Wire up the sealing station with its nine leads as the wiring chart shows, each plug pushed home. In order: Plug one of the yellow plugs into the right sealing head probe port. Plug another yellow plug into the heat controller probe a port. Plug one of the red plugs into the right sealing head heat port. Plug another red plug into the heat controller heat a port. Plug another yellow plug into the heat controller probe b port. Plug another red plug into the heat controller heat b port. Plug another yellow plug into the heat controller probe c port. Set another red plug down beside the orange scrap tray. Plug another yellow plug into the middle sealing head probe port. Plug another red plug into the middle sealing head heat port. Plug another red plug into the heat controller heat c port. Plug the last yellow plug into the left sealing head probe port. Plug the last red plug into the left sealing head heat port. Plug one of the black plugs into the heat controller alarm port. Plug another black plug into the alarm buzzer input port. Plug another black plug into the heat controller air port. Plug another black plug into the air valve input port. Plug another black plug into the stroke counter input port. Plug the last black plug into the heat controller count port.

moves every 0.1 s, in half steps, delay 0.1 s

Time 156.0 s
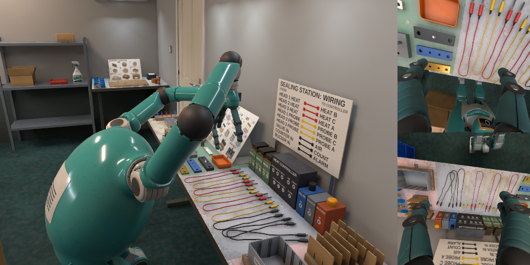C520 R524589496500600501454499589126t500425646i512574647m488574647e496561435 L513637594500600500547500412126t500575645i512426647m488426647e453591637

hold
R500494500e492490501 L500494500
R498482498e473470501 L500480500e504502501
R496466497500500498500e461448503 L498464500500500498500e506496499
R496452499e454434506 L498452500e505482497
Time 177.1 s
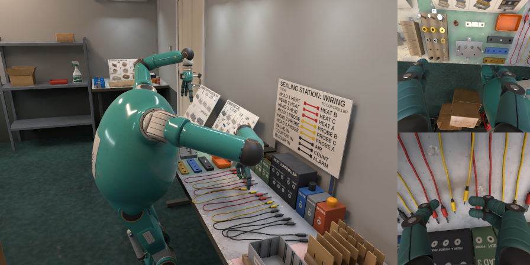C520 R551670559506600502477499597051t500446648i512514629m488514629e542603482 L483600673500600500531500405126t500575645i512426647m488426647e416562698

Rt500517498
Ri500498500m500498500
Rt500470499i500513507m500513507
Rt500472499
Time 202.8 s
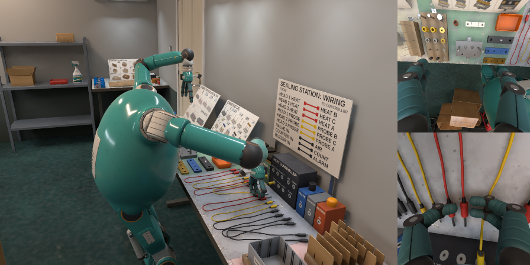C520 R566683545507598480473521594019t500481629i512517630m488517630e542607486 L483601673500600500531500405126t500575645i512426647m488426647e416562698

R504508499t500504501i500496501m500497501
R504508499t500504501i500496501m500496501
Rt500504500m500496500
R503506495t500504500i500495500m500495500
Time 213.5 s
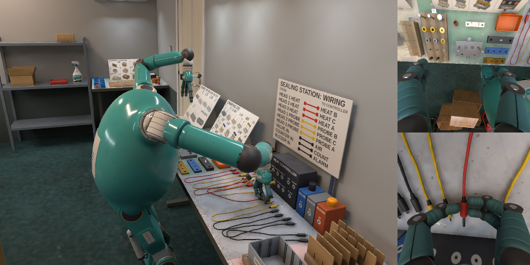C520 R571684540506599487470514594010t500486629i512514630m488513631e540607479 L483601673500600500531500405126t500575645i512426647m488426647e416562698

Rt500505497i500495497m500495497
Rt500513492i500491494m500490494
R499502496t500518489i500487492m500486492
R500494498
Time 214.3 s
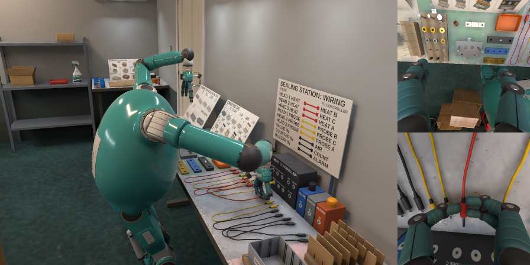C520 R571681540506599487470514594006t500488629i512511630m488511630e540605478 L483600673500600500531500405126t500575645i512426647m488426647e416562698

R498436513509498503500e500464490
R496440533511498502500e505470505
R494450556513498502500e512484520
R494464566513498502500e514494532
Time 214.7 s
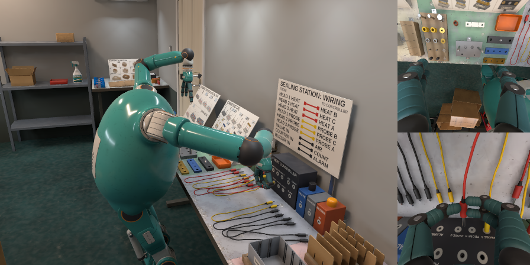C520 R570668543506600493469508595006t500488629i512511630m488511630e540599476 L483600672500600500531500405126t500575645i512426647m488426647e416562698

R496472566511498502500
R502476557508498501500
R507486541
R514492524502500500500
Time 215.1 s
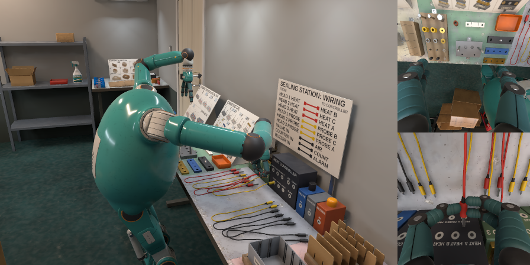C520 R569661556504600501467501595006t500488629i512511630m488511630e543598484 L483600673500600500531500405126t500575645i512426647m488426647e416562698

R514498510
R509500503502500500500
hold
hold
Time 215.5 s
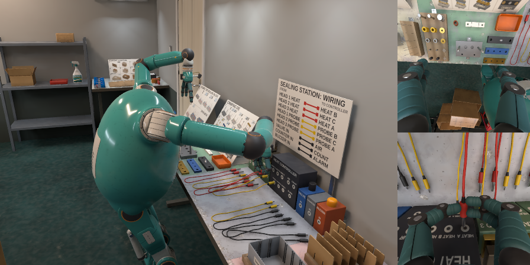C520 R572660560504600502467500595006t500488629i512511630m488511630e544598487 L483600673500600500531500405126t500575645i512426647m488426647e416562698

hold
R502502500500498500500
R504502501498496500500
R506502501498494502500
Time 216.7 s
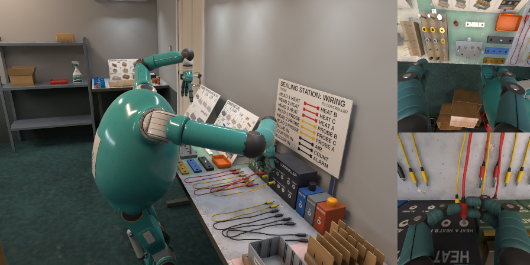C520 R576661561503600501463500593006t500488629i512511630m488511630e545599490 L483600673500600500531500405126t500575645i512426647m488426647e416562698

R513500504
R515498503
R515498503
R515500503
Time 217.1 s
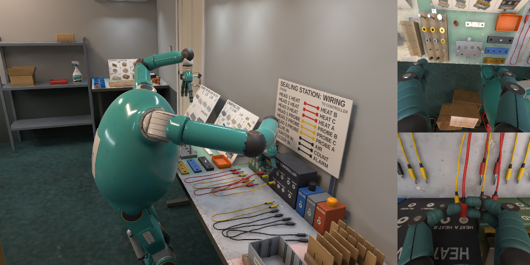C520 R578661562503600501463500593006t500488629i512511630m488511630e545599491 L483600673500600500531500405126t500575645i512426647m488426647e416562698

R517498505
R519498507
R523496506
R523496506
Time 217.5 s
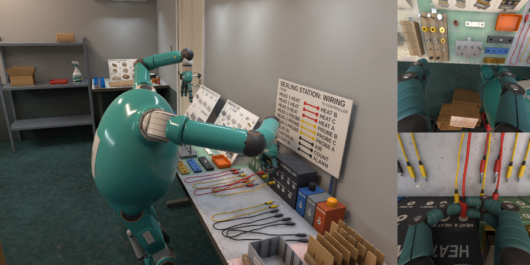C520 R579661562503600501463500593006t500488629i512511630m488511630e545599493 L483600672500600500531500405126t500575645i512426647m488426647e416562698

R519496507
R519494505
R521494506
R523492506
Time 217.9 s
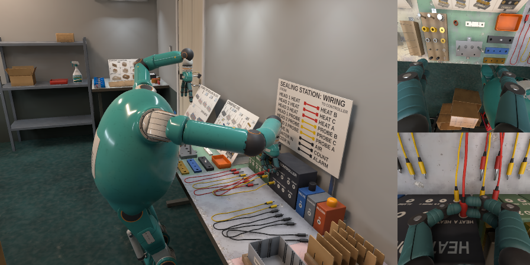C520 R581661563503600501463500593006t500488629i512511630m488511630e546599494 L483600672500600500531500405126t500575645i512426647m488426647e416562698

hold
hold
R511496502
R502500500500500500500t500513492i500489494m500489494
R500500500t500505497i500496498m500496498
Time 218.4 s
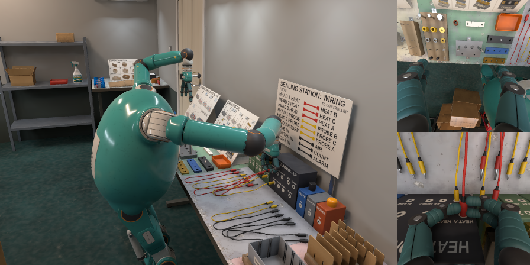C520 R581661563503600501463500593006t500488629i512511630m488511630e546599494 L483600672500600500531500405126t500575645i512426647m488426647e416562698

Rt500499500i500501500m500501500
Rt500498500i500502500m500502500
Rt500497500i500503500m500503500
R502502500t500496500i500504500m500504500
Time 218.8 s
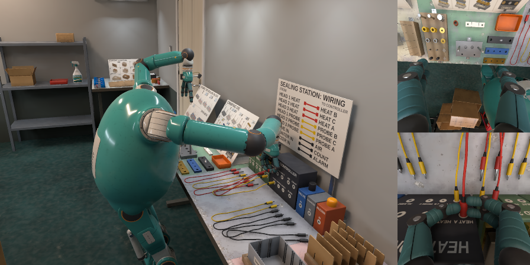C520 R581660563503600501463501593009t500486629i512512631m488512631e546599494 L483600673500600500531500405126t500575645i512426647m488426647e416562698

Rt500494501i500506500m500506500
Rt500496500m500506500
Rt500498500m500505500
Ri500501500m500502500
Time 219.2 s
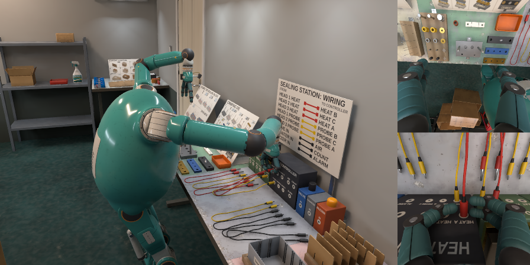C520 R581661563503600501463500593020t500480629i512518631m488518630e546599494 L483601673500600500531500405126t500575645i512426647m488426647e416562698

R500498500t500501500i500499500m500499500
R498492500m500498500
R495482497m500498500
R491472485498500500500
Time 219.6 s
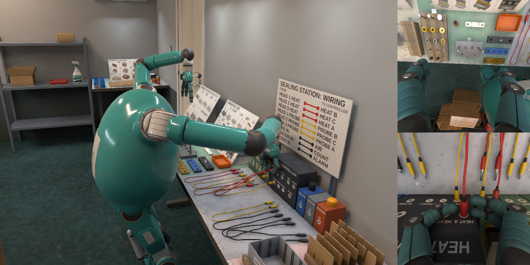C520 R581660563503600500463501593021t500481629i512518631m488519630e546599494 L483601673500600500531500405126t500575645i512426647m488426647e416562698

R488468468496500499500
R483476442494500499500
R481488420492500499500
R482498410489498498500e477478431
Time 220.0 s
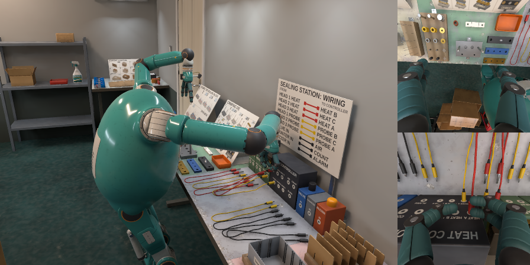C520 R578654556504600498463503593020t500481629i512518631m488518630e544595487 L483601673500600500531500405126t500575645i512426647m488426647e416562698

R483504407489498498500
R487522419489498498500
R490540435489500498500
R495554462492500499500
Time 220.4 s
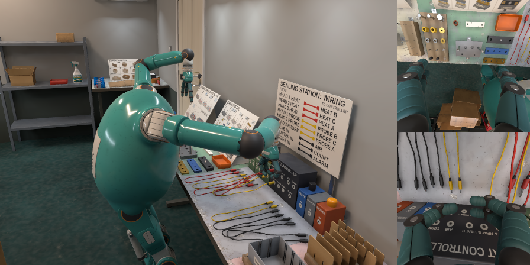C520 R575656537506599491462511592019t500481629i512518631m488518630e539592473 L483600673500600500531500405126t500575645i512426647m488426647e416562698

R498556488494500499500
R500546500494498499500
R500528502
R500512500
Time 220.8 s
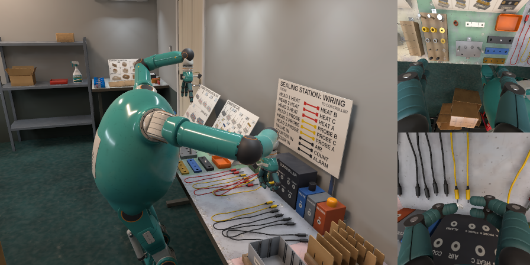C520 R575667532507599486461516591019t500481629i512518631m488518630e538597472 L483601673500600500531500405126t500575645i512426647m488426647e416562698

hold
R500500500
hold
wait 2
R500508502
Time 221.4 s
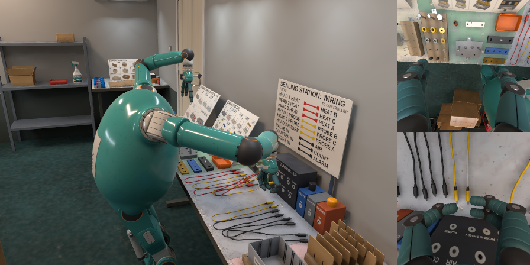C520 R575669532507599485461516591019t500481629i512518631m488518630e538597473 L483600673500600500531500405126t500575645i512426647m488426647e416562698

R500518502
R500534502
R502546500500500498500
R502556500
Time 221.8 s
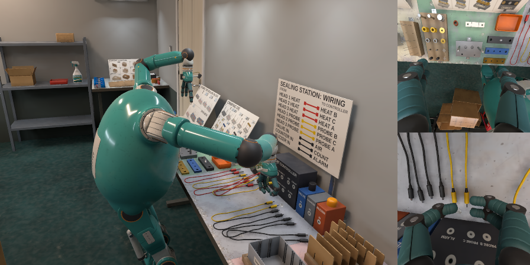C520 R575674532507599485461516591019t500481629i512518631m488518630e539599473 L483600673500600500531500405126t500575645i512426647m488426647e416562698

R500552500
R500540498
R500524500
R500512500
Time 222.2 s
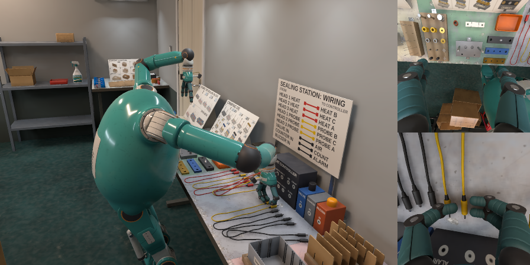C520 R575683532507599485461517591019t500481629i512518631m488518630e538605475 L483600673500600500531500405126t500575645i512426647m488426647e416562698

hold
hold
Rt500500501
hold
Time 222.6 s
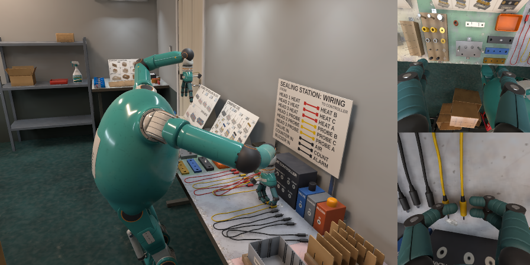C520 R575684532508599485461516591019t500481629i512517630m488517630e538606475 L483601673500600500531500405126t500575645i512426647m488426647e416562698

Ri500501501m500500501
Rt500505500i500496500m500496500
hold
Rt500504500i500495500m500495500
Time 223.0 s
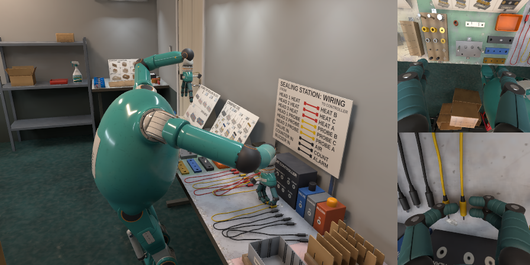C520 R575684532508599485461517591014t500484629i512515630m488515630e538606475 L483601673500600500531500405126t500575645i512426647m488426647e416562698

Rt500503500i500496500m500496500
Ri500496500m500496500
Rt500498500i500495500m500498500
Rt500504497i500496498m500496498
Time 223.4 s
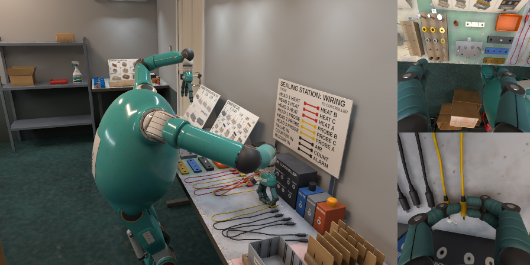C520 R575684532508599485461517591007t500487629i512511630m488511630e538606475 L483601673500600500531500405126t500575645i512426647m488426647e416562698

R500502498t500511493i500492495m500491495
Rt500517489i500489492m500488492
Rt500513492i500491494m500491495
R500496500t500512493i500491495m500491496
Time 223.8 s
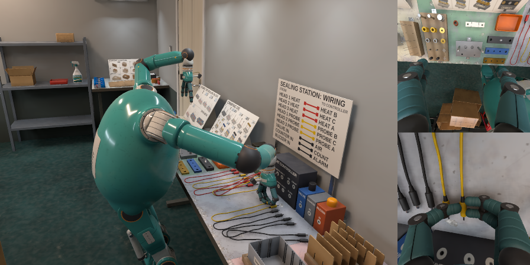C520 R575684532508599485461516591005t500488628i512510630m488510629e538606475 L483600673500600500531500405126t500575645i512426647m488426647e416562698

R500486500i500490495
R500472502502500500500
R500458502504500501500
R500442500511502504500
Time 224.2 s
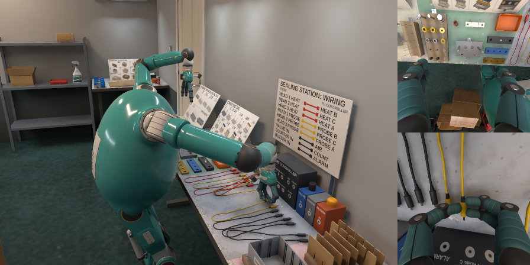C520 R575680532507599486461516591005t500488629i512510630m488510630e538604474 L483600673500600500531500405126t500575645i512426647m488426647e416562698

R500426500519502507500e488456468
R500416500526502508500
R500412502528504509500
R502424520528504509500
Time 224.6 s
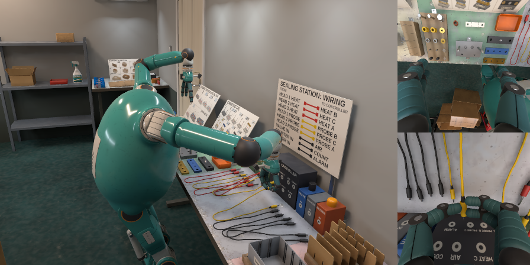C520 R575664532503600501462500593005t500488629i512510630m488510630e536596468 L483600673500600500531500405126t500575645i512426647m488426647e416562698

R507446550528504509500
R508484566528504509500
R510524565528504509500
R508556543526504510500t500512491i500489493m500490494
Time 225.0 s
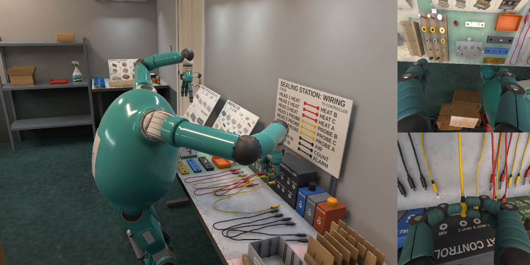C520 R575656543496598521466479592004t500488629i512510630m488510630e535594467 L483601673500600500531500405126t500575645i512426647m488426647e416562698

R506574519528502507500t500513491i500488493m500489494
R507576503523502506500t500514490i500488492
R510564498517502503500t500515490i500487492m500488493
R517540503511502502500
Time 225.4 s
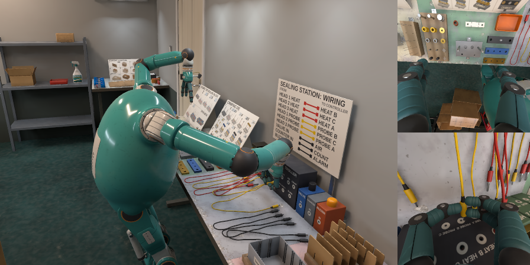C520 R577670548490592538469461587004t500488629i512510630m488510630e534605468 L483600672500600500531500405126t500575645i512426647m488426647e416562698

R517520505
R513504504e506498509
R505500503500500498500
R502500500
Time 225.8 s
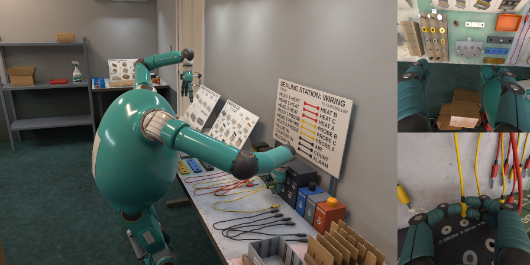C520 R580674549490591541470458586004t500488629i512510630m488510630e535608469 L483600673500600500531500405126t500575645i512426647m488426647e416562698

hold
hold
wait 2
R502502502502500500500
R505504503
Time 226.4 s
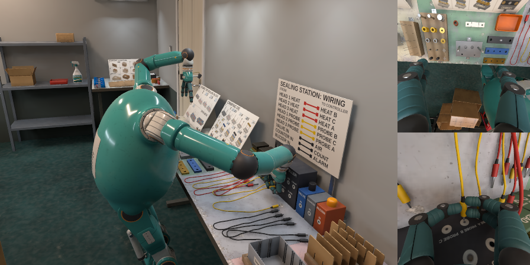C520 R580674549491591541470458586004t500488629i512510630m488510630e535608469 L483600673500600500531500405126t500575645i512426647m488426647e416562698

R509502503
R511500502
R511498504
R509500504
